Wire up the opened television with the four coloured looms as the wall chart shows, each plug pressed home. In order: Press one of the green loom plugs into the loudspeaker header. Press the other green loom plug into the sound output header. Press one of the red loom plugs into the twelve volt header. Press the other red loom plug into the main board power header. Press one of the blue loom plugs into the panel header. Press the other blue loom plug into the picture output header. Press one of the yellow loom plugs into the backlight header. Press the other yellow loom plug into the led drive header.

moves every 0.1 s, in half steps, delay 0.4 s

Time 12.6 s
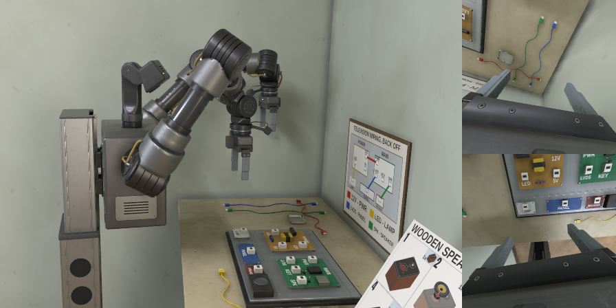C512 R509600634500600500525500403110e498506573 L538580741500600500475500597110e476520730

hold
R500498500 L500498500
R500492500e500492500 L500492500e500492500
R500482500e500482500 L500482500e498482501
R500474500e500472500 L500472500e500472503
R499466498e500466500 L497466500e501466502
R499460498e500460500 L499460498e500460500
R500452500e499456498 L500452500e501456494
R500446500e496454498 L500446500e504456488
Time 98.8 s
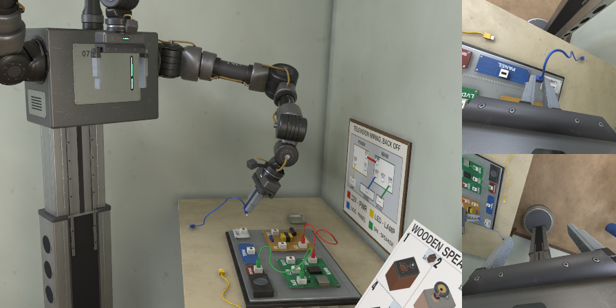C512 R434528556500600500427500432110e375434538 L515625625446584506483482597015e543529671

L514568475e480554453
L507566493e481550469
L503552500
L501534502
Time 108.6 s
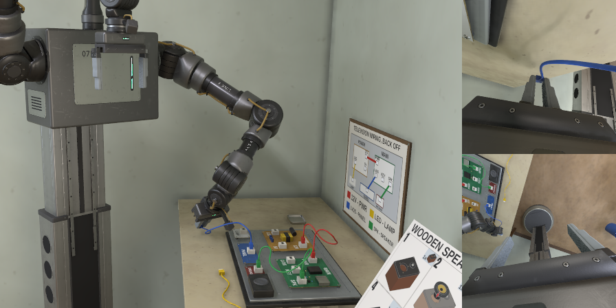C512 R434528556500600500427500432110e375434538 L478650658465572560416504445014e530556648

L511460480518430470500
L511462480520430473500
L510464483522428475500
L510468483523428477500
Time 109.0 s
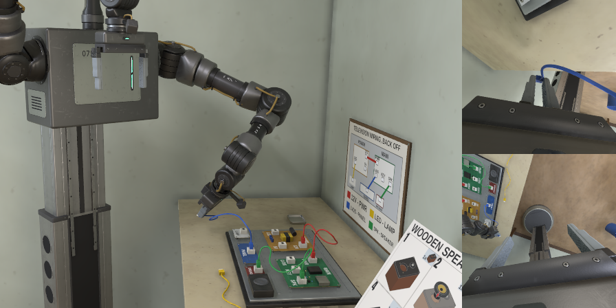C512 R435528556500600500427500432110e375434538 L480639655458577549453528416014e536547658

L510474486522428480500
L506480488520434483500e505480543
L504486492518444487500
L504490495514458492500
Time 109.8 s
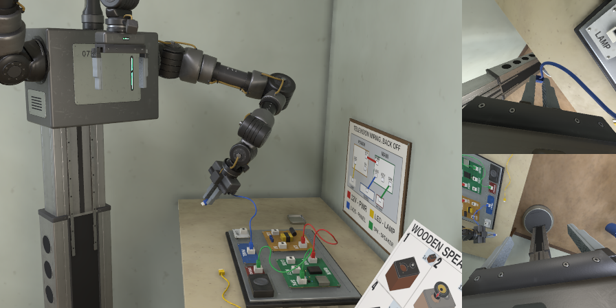C512 R434528556500600500427500432110e375434538 L484626648448582524552553434014e541538679

hold
B503500496
B511500484
B521499468
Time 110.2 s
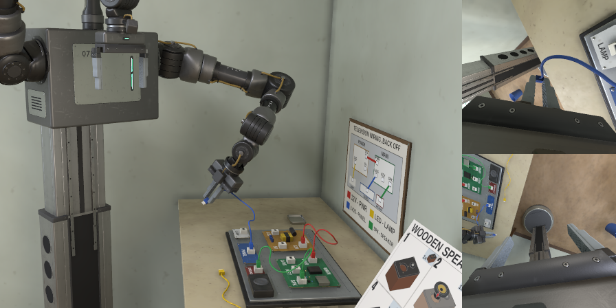C512 R434528556500600500427500432110e375434538 L484625647446582521562555444014e541537681

B531499452
R503506483 L504502488 B539498442
B545497434
B546497432
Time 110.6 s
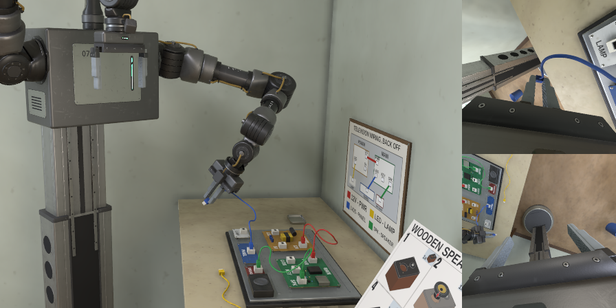C512 R434528556500600500426500433110e375434537 L484625646446582522561555443014e543537677

B544497436
B540498442
B531499455
B521499468
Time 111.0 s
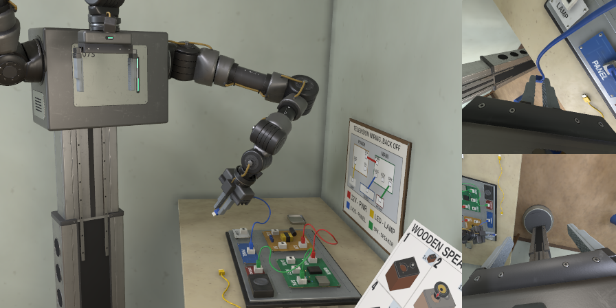C512 R429528535500600500415500447110e367434528 L495625615451581531550555433014e556537638

B510500484
R501496512 L500498510497500500500
hold
hold
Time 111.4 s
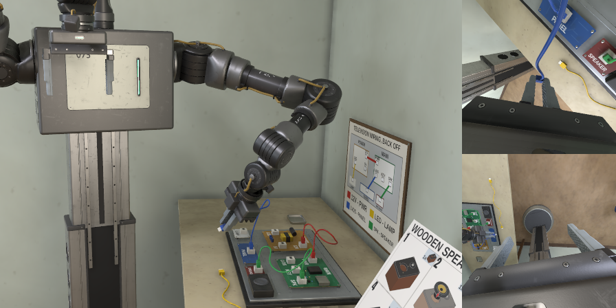C512 R420528516500600500407500462110e358434520 L499625584457581539538556426014e564537596

hold
hold
hold
hold
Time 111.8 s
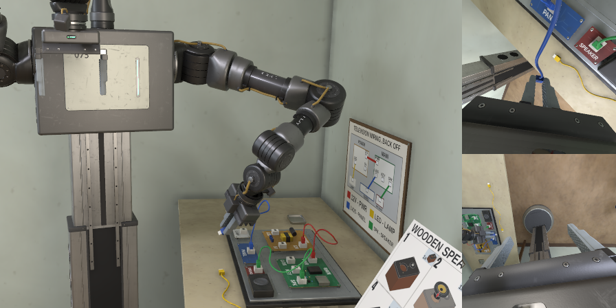C512 R418528514500600500406500465110e356434519 L499625580459582540536555424014e564537590

hold
L508500504502488496500
L518500505507476493500
L528500505512460489500
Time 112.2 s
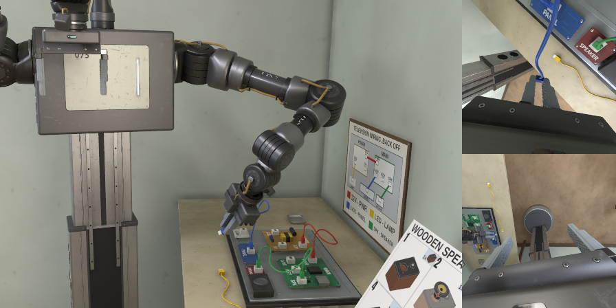C512 R418528514500600500406500465110e356434519 L499625579458582540536555424014e564537590

L536498506518448487500
L547498511521440485500
L555498513521434485500
L562498512524432486500
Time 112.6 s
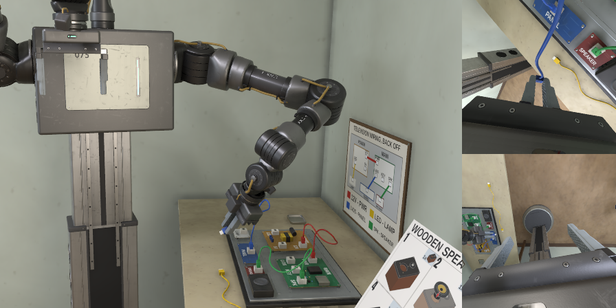C512 R418528514500600500406500465110e356434519 L500625580457582538544555429014e565536592

L566498515526432489500
L569500515528432490500
L569500515530430491500
L566498515531432493500
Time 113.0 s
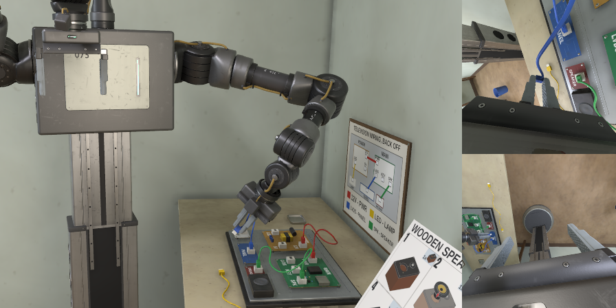C512 R418528514500600500406500465110e356434519 L510625582451582530573557463014e569533606

L565498516531432495500
L558498516532432497500
L549498514533434499500
L542500512534436500500
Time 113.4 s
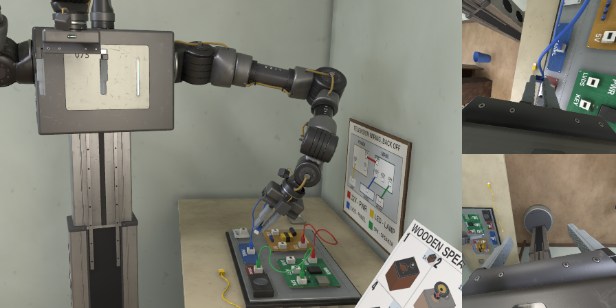C512 R418528514500600500406500465110e356434519 L525624585444580520583553517014e570529619

L539502510536434502500
L532506511535436505500e501492512
L527510510537436508500e499498508
L521520510539436510500
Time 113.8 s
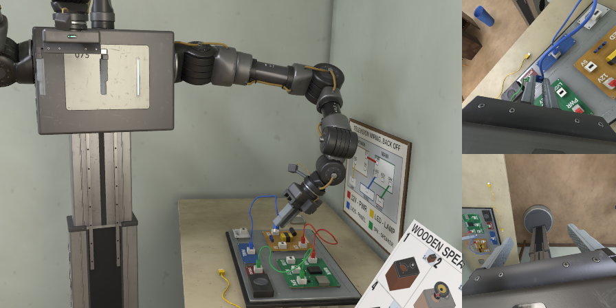C512 R418528514500600500406500465110e356434519 L537624589438578509562541567014e570527627

L517534510537440508500
L515552507523460506500
L509562506512480504500
L504558502
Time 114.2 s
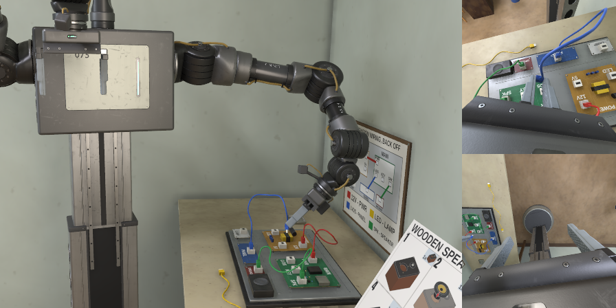C512 R418528514500600500406500465110e356434519 L545625591433574499520520596015e569526630

L500544500
L500528500
L500516500
L500508503
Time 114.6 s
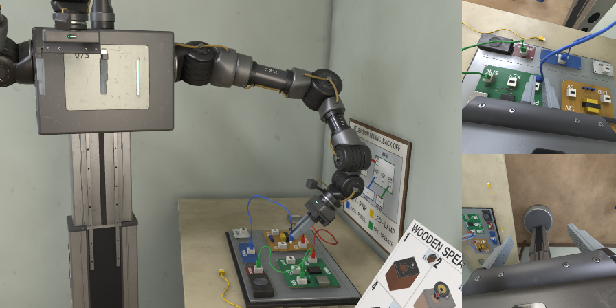C512 R418528514500600500406500465110e356434519 L548636593431571492489501599015e569533627

hold
hold
hold
hold
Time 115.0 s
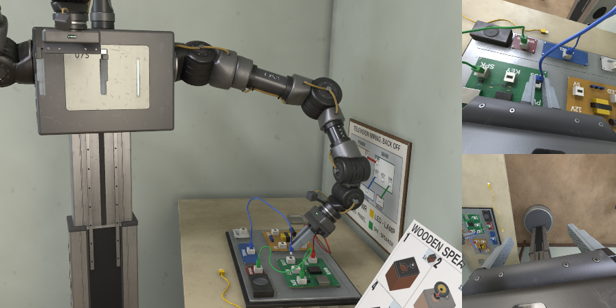C512 R418528514500600500406500465110e356434519 L548642592431572492489500599015e568538624

L499506496
L498512494
L499514496
L500514497
L500512500
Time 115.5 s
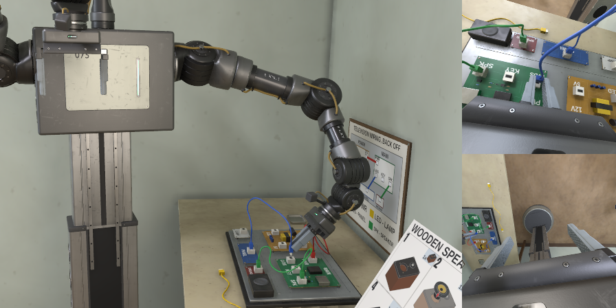C512 R418528514500600500406500465110e356434519 L548643593431572492489500599015e568538624

L498512501
L500512500
L499510498
hold
